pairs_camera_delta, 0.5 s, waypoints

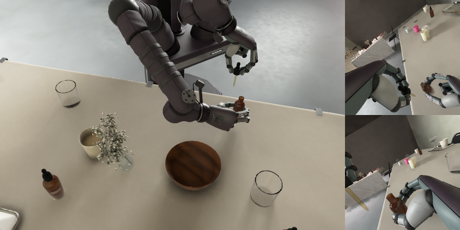R 235 -24 1003, 62 -19 76, 74 45 -49, 28, tips 16 18 140, 23 61 141, 5 60 141, -9 37 57, -23 36 52. L 215 -151 941, 0 68 73, -100 -1 1, 16, tips 15 -26 140, 24 -57 140, 6 -58 140, -9 -36 58, -23 -35 52. Camera 791, -1 -68 -73

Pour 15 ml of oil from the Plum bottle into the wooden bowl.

R: position x=-27 y=+52 z=-98 rotation rx=-14.4 ry=+7.3 rz=+14.5 grip=-15 thumb thumb_x=+3 thumb_y=+41 thumb_z=-14 index index_x=-3 index_y=-21 index_z=-8 middle middle_x=+0 middle_y=-21 middle_z=-10 ring ring_x=+0 ring_y=+0 ring_z=+0 little little_x=+0 little_y=+0 little_z=+0 | L: position x=+0 y=+0 z=+0 grip=-15 thumb thumb_x=+1 thumb_y=-10 thumb_z=-2 index index_x=-1 index_y=+6 index_z=-2 middle middle_x=+0 middle_y=+4 middle_z=-1 ring ring_x=+0 ring_y=+0 ring_z=+0 little little_x=+0 little_y=+0 little_z=+0
